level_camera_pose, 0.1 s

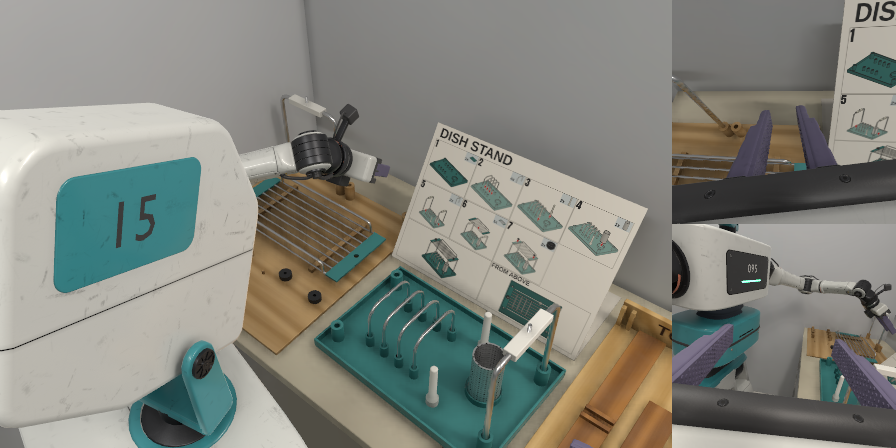R 183 665 280, -82 7 57, 57 2 82, 128. L 26 800 1029, 42 64 64, 84 -1 -54, 32. Base. Camera 990, -4 68 73, 100 7 0
R546666320418507557557502582128 L507700507542564564584499446032 B500500500

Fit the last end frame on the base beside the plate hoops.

L500701518531564570592500460032
